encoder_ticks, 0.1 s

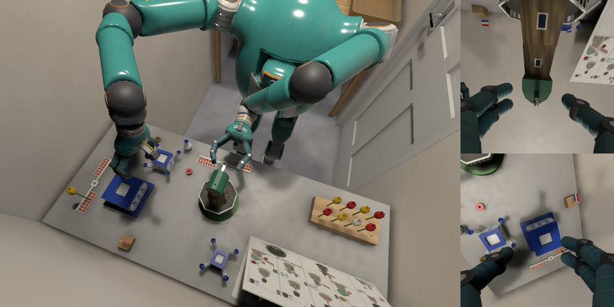R joints 98 63 -74 83 87 -91 56, 581 -289 259, 21 -15 -97, 94 -25 24, 61, tips 0 -40 146, 12 39 147, -12 39 147. L joints 120 0 -122 109 30 -111 64, 464 -66 201, 100 -1 0, 1 100 -3, 63, tips 0 41 145, 12 -40 147, -12 -40 147. Torso joints 479. Base. Camera 743 25 832, -44 -13 -89, -34 94 3
3168,2770,1201,2987,3034,1016,2681,61,0,-40,146,12,39,147,-12,39,147,3409,2049,656,3292,2387,784,2778,63,0,41,145,12,-40,147,-12,-40,147,479,0,0,2048

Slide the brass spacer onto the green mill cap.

3169,2779,1203,3004,3035,1015,2689,62,0,-40,146,12,39,147,-12,39,147,3411,2046,659,3298,2390,774,2780,64,0,41,145,12,-40,147,-12,-40,147,479,-31,1,2048
